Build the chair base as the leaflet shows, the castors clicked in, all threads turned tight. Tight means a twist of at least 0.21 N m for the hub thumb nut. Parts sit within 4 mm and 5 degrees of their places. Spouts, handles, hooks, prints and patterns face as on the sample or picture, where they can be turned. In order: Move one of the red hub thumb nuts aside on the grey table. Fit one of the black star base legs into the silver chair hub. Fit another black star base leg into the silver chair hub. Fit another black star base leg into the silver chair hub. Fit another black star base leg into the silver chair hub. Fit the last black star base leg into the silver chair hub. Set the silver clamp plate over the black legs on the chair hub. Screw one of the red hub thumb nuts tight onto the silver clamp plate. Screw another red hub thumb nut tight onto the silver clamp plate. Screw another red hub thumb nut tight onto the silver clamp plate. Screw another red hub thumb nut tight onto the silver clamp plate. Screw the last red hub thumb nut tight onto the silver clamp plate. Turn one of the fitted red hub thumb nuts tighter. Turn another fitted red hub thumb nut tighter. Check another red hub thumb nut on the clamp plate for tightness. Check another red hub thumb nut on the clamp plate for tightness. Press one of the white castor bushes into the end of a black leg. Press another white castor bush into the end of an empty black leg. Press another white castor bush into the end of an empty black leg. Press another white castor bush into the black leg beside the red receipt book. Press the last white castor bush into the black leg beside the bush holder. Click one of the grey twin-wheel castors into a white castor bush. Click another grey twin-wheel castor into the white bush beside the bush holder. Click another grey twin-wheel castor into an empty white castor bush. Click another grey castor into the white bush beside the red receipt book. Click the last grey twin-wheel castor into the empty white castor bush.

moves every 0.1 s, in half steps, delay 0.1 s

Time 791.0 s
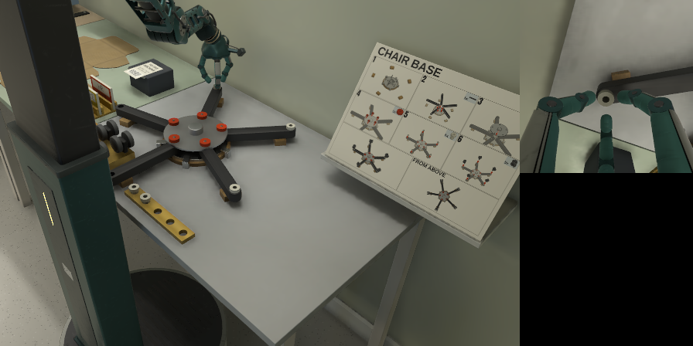C538 R469694626500600500425500434037t500473652i523514652m477513652e445617552

R500472500e500470500
R500486498e500484500
hold
hold
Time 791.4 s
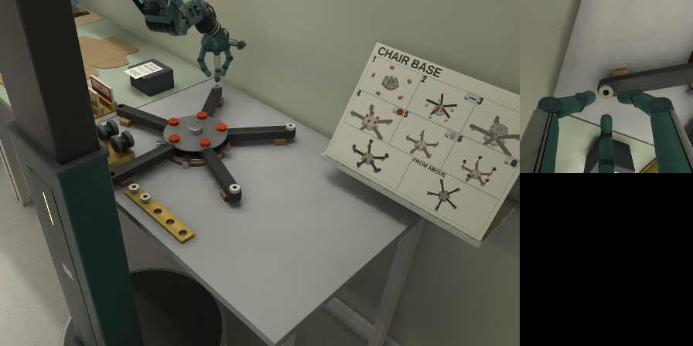C538 R469689626500600500425500434037t500473652i523514652m477513652e445611552

hold
hold
B499500499
B497500493
B494500483
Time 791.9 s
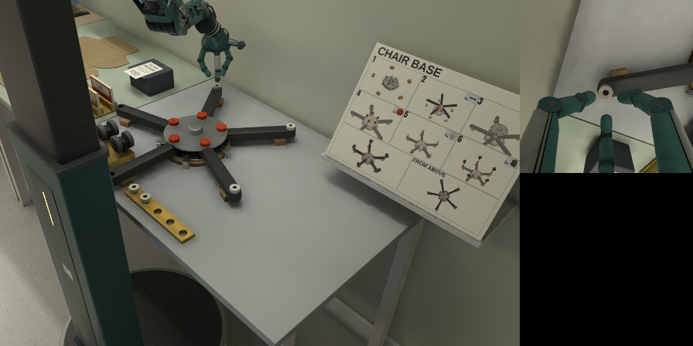C538 R469689625500600500425500434037t500473652i523514652m477513652e445611552

B490500473
R502498498 B487500464
R502498498 B483501457
B480501449
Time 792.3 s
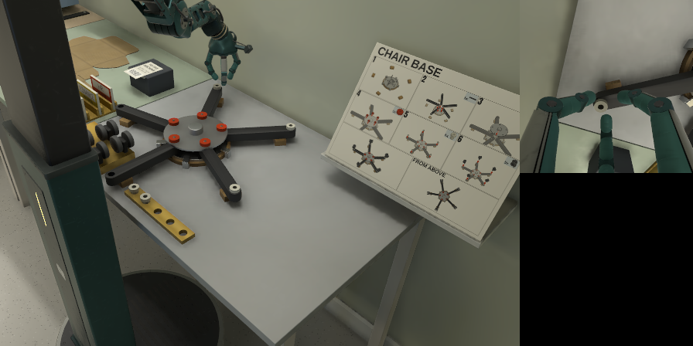C538 R477689619500600500420500439037t500473652i523514652m477513652e448611547

R502500498 B478501442
B476501436
B474502430
B472502425
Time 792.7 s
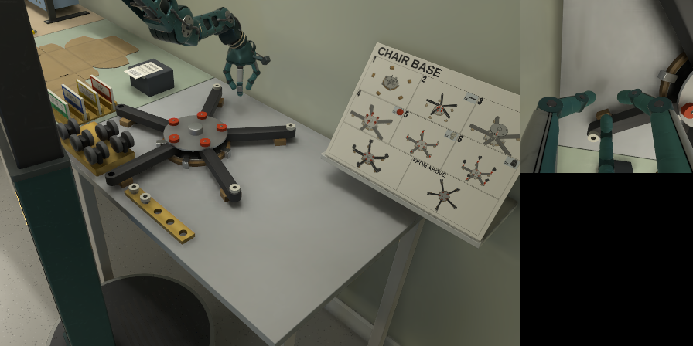C538 R494689601500600500411500454037t500473652i523514652m477513652e452611535

B470502422
B469502420
B469502418
B470502418
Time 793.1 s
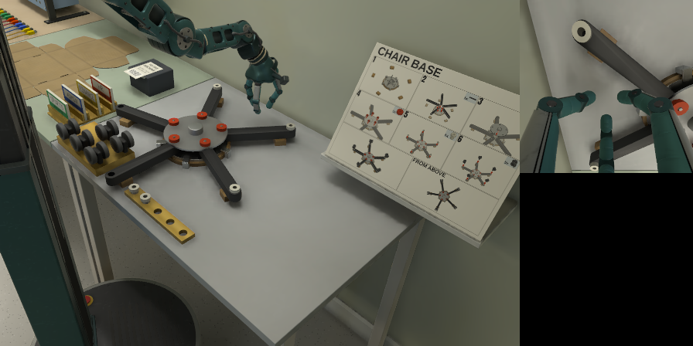C538 R509689573500600500403500476037t500473652i523514652m477513652e454611519

B470503418
R502500500 B470503419
R502500500 B471502425
B473502430
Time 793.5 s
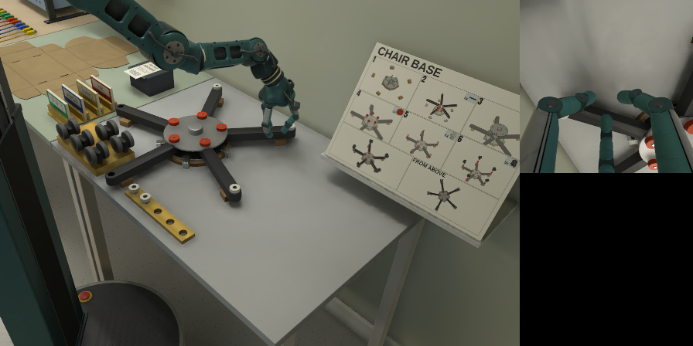C538 R519689540500600500400500500037t500473652i523514652m477513652e452611501

R498500502 B475502434
B478502439
B480502447
B483501454
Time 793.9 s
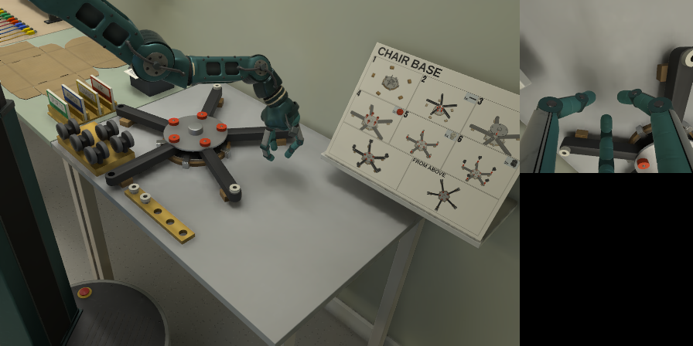C538 R520689513500600500402500520037t500473652i523514652m477513652e447611488

R500500502 B486501463
B490501471
B493501479
R502502502 B497501489
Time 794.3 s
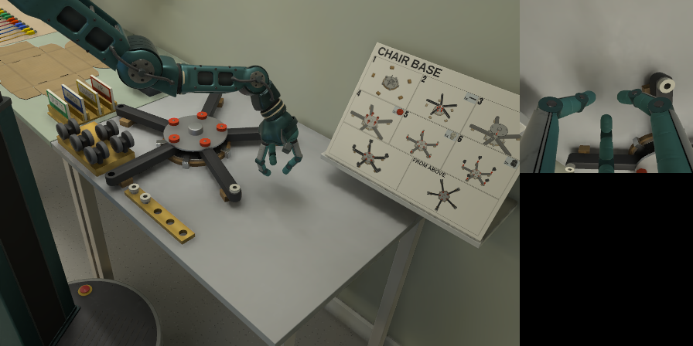C538 R519688497500600500405500531037t500473652i523514652m477513652e443611481

R501502504
hold
R502500500
hold
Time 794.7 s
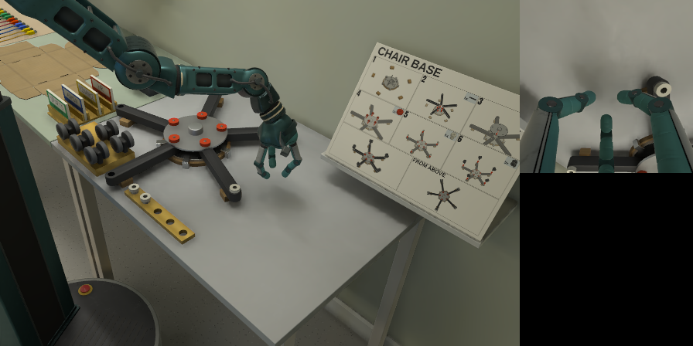C538 R519689496500600500405500533037t500473652i523514652m477513652e442611480

hold
hold
R500500500
hold
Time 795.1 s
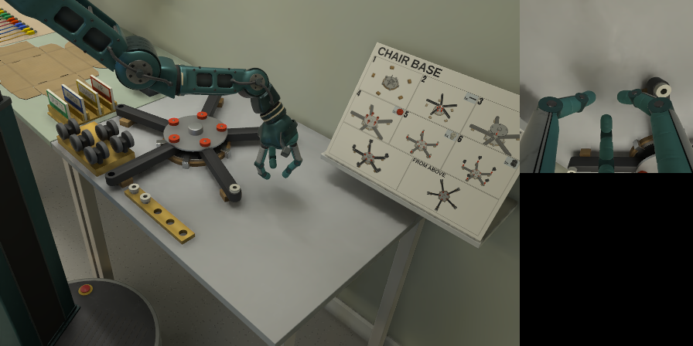C538 R519689495500600500406500533037t500473652i523514652m477513652e443611480

hold
R487500499 B500500500
R470502496
R445508492
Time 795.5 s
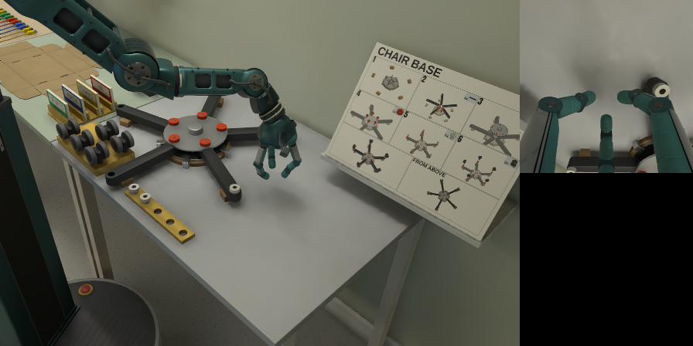C538 R517689495500600500406500533037t500473652i523514652m477513652e441612480

R424508488
R405510487
R398510486
R396512484
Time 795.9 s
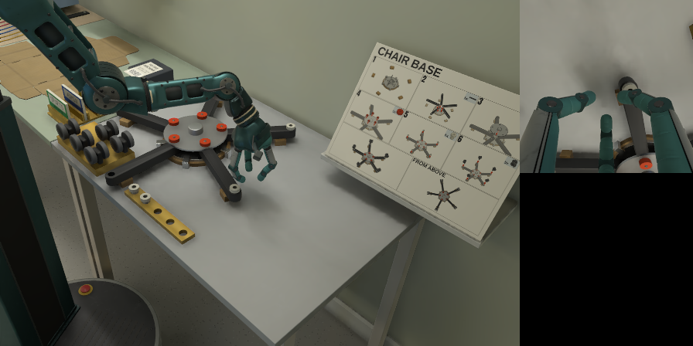C538 R500691493501600500406501533037t500473652i523514652m477513652e425624475

R396512484
R396512486
R396512486
R396512486500498502500
